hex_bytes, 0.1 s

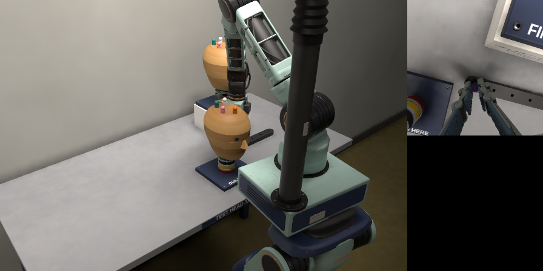R 110 812 1349, 0 100 0, 35 0 94, 14. Base. Camera 851, -1 50 86, 100 1 0

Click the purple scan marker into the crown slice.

7FB7FD7408037FB810FFF800800800
